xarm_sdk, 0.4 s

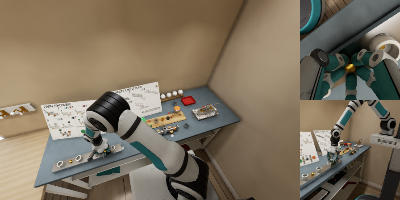R 416 384 48, 0 0 -100, 100 2 0, 20, tips 0 -18 146, 17 -7 146, 11 13 146, -9 16 146, -16 -5 146. Base. Camera 18 166 910, 66 -21 -72, -30 -95 0
arm.set_servo_cartesian([415.9, 384.3, 47.9, 179.9, 0.1, 91.4])
arm.set_gripper_position(105)
arm.move_thumb(0.0, -17.7, 145.9)
arm.move_index(16.7, -6.6, 146.2)
arm.move_middle(11.3, 13.5, 146.5)
arm.move_ring(-9.0, 15.6, 146.4)
arm.move_little(-15.8, -5.4, 145.6)
base.move(0.0, 0.0, 0.0)

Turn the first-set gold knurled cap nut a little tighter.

arm.set_servo_cartesian([415.7, 384.4, 46.2, 179.9, 0.1, 91.6])
arm.set_gripper_position(4)
arm.move_thumb(0.0, -12.6, 146.8)
arm.move_index(13.2, -4.9, 147.1)
arm.move_middle(7.8, 10.5, 146.8)
arm.move_ring(-7.1, 10.5, 146.9)
arm.move_little(-12.6, -4.2, 146.9)
